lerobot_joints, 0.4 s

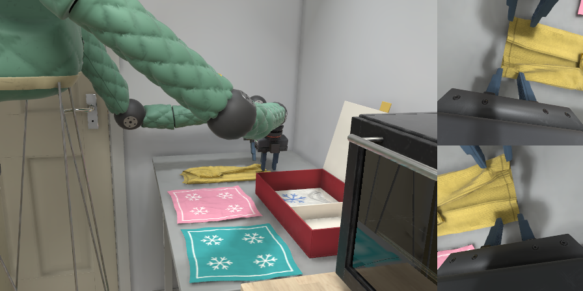R joints 49 3 -71 63 52 -75 -30, 808 190 50, 2 17 -99, 99 -10 0, 32. L joints 25 18 -12 75 41 -96 -88, 819 303 51, -4 -32 -95, -99 10 0, 32. Torso joints 938. Base. Camera 199 -1071 506, 30 92 -26, 95 -31 1
{"right_j1.pos": 49.4, "right_j2.pos": 3.2, "right_j3.pos": -71.2, "right_j4.pos": 62.8, "right_j5.pos": 52.0, "right_j6.pos": -74.7, "right_j7.pos": -30.0, "right_grip.pos": 29, "left_j1.pos": 24.7, "left_j2.pos": 18.5, "left_j3.pos": -11.8, "left_j4.pos": 75.0, "left_j5.pos": 40.6, "left_j6.pos": -95.9, "left_j7.pos": -87.9, "left_grip.pos": 29, "t1.pos": 937.8, "forward.pos": 0.0, "left.pos": 0.0, "turn_left.pos": 0.0}

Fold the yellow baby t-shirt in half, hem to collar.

{"right_j1.pos": 48.5, "right_j2.pos": 2.1, "right_j3.pos": -71.4, "right_j4.pos": 59.4, "right_j5.pos": 51.4, "right_j6.pos": -72.4, "right_j7.pos": -31.6, "right_grip.pos": 29, "left_j1.pos": 24.2, "left_j2.pos": 18.0, "left_j3.pos": -12.2, "left_j4.pos": 72.6, "left_j5.pos": 40.0, "left_j6.pos": -92.8, "left_j7.pos": -88.8, "left_grip.pos": 29, "t1.pos": 937.9, "forward.pos": 0.0, "left.pos": -0.2, "turn_left.pos": 0.0}
